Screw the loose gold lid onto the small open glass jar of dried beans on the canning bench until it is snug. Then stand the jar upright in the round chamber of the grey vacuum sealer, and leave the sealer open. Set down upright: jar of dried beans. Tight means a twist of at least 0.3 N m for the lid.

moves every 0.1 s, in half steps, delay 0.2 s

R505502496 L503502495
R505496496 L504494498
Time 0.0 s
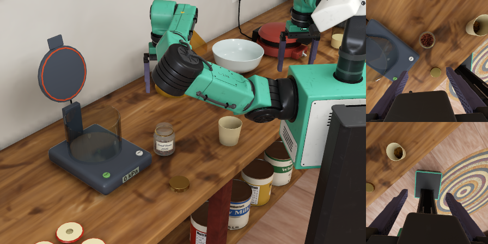C534 R586670573500600500600499510080e662624568 L489684561500600500599500511080e503626485

R504484498e474486505 L505482496e486492522
R504466498e474468505 L505466496e486474522
R505454496e474460505 L505452496e486466522
R506450494e472460504 L505448496e485468524
R503454495e471462505 L505452496e485470524
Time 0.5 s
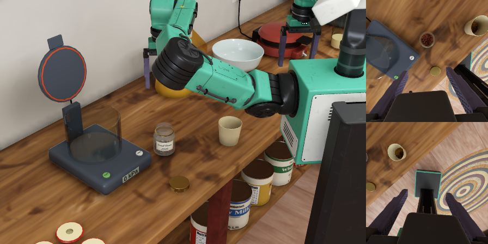C534 R586664573501600500599499510080e662620568 L489678562500600500599500511080e503622485

R502458497e472462506 L505456496e485468524
R504460498e472462506 L504458498e486466522
R504466498e475462506 L504464498e486466522
R505476496e476470509 L505476496e486472522
hold
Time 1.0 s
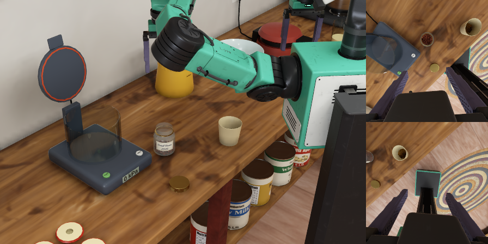C534 R586652573501600500599499510080e662608568 L489666562500600500599500511080e503611485

L503498495
hold
hold
L505498496
L505500496
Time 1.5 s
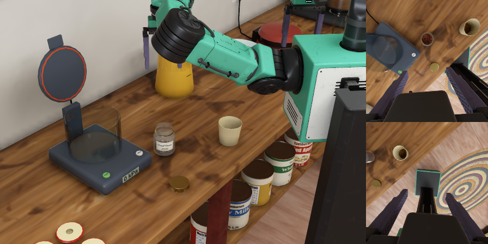C534 R586650573501600500600499510080e663604568 L489664562500600500599500511080e503606485

L506506499
L506516501500502500500
L504530505500504500500
L503544507502506501500
L503558511502506501500
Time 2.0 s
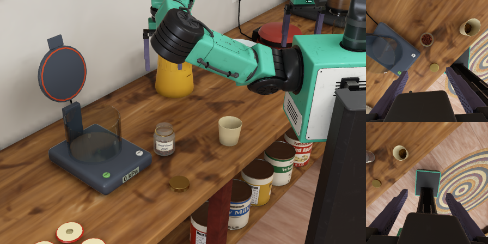C534 R586650573501600500600499510080e663604568 L490666562501600499599499510080e503606486

L504570517502508501500
L504582519502508501500
L503592521502510501500
L505596522502510501500
L503592521502510501500
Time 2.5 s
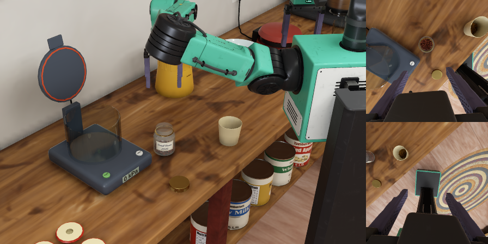C534 R586650573501600500600499510080e663604568 L489685567501600499600499504080e499610491

L503584518502508501500
L503572514503508502500
L503558511502506504500
L503542507501504503500
L505528503502502501500
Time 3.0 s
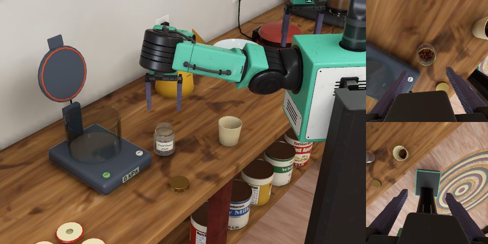C534 R586650573501600500600499510080e663604568 L489708573501600499600499495080e494621499

L504516500
L501506498502502501500
hold
hold
hold
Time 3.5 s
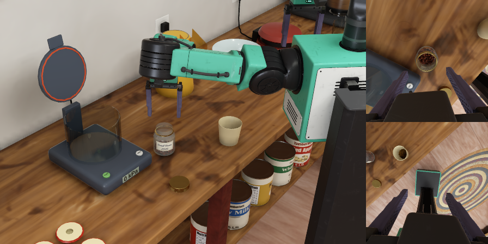C534 R586650573501600500600499510080e663604568 L489714575500600499600500494080e493628502

hold
L505498496
L506496494502500501500
hold
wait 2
L503506495
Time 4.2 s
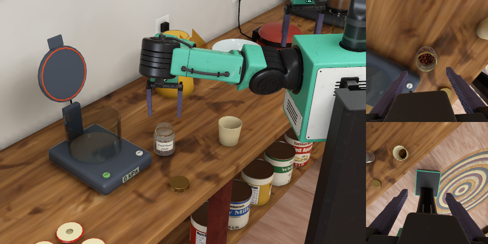C534 R586650573501600500600499510080e663604568 L490713575500600500600500494080e493627502

L502514497
L502526497
L501536498
L503542499
L501542498
L502536497
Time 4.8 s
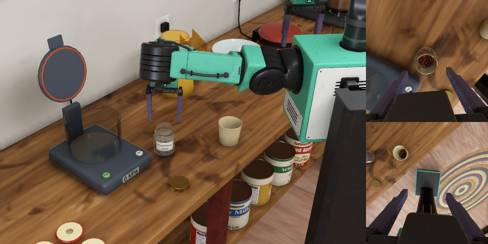C534 R586650573501600500600499510080e663604568 L490719575500600499600500494080e492631503

L502528497
L502518497
L503510495
hold
hold
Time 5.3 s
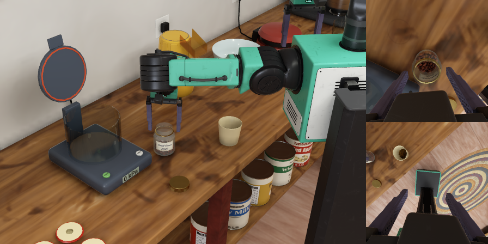C534 R586650573501600500600499510080e663604568 L489728576500600499600500493080e492638505

hold
L502498497502500501463
hold
hold
L501498494
hold
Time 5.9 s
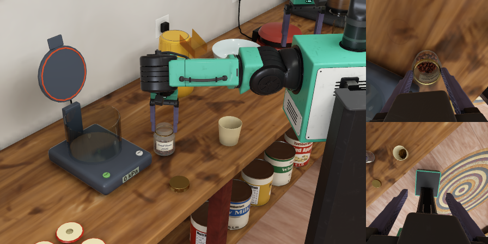C534 R586650573501600500600499510080e663604568 L489729576500600500600500493055e492638505

hold
hold
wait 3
R500506496502498501500 L501494494
R499512494504496500500 L501488494
R494520491508492503500 L503480495502496501500
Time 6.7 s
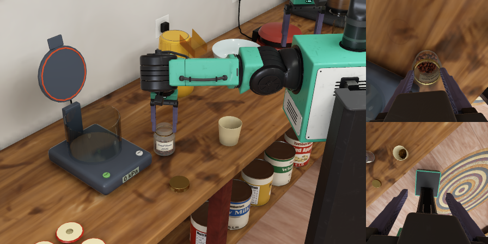C534 R586650573501600500600499510080e663604568 L489729576500600500600500493055e492638505

R489528491511490502500 L509476494502492501500
R484540492515486502500 L514474492500488500500
R478550491518482504500 L517474492500484500500
R471556489522478507500 L522478490502480501500
R467562489522476509500 L525482490502474501500
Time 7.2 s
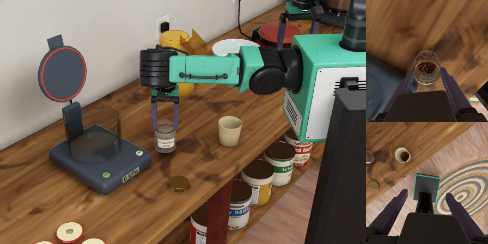C534 R583656572499600509598499518080e661605569 L491725575500600499600500499055e492634504

R464566487524474510500 L528488489500468500500
R464566487524474510500e455514508 L532494487500466500500
R464564487523474512500 L535498486502466501500
R464564487524474515500 L533498485502464501500
R463564484524472515500 L533496488500464500500
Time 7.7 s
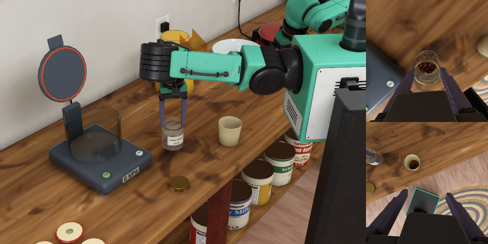C534 R573673570489595528592499539080e654608571 L497721573500600500597500525055e492630503

R462564486521472515500 L533496488500464500500
R462566486520474517500 L533498488500464500500
R462566486522474518500 L533500488500466500500
R461564483522474518500 L533500488500466500500
R461564483519474519500 L532502487500466500500
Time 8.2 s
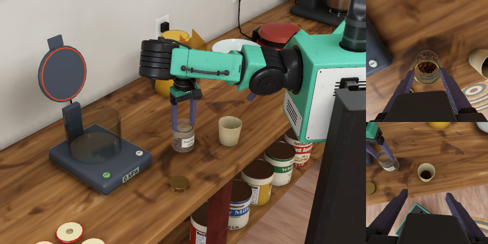C534 R562688568471587541581499559080e645614573 L505721571500600500585500553055e493629502

R461564483518474521500e457556501 L529506487500470500500
R461564483517474522500e462566500 L526512488500474500500
R461562483517472522500e479586503 L521516489500478500500
R463562484515474521500e498606503 L517518492500484500500e497530508
R467558484512476522500e511612497 L513518494502490501500e499536506
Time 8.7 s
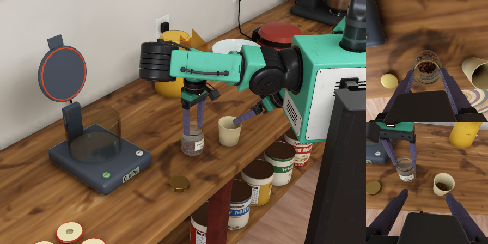C534 R551705564447572545565499576080e635627574 L512723569500600499565500576055e492630503

R473550486512478519500e517598492 L508518495502494501500e498540503
R480542487509482515500e516582486 L507514497
R485534490506488513500e514566485 L504512493
R490524494504492509500e508546486 L500506496
R495516497502494504500e506530490
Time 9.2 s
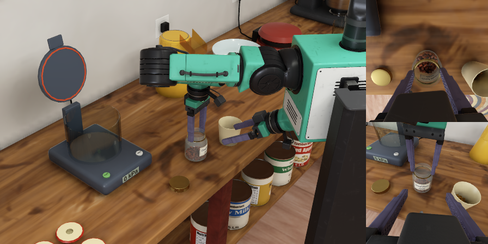C534 R540721559425554538545500589080e638653573 L515728568500600500556500583055e492635504

Re499514494
R503504499
hold
hold
hold
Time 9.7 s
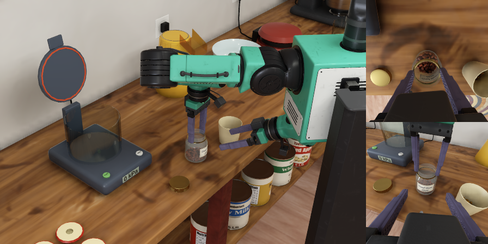C534 R538724559421550536541500591080e641660571 L515729568500600500556500583055e492635504

hold
R504502498
R504502498502500501500
hold
R504502498
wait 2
L500504496500500500526
hold
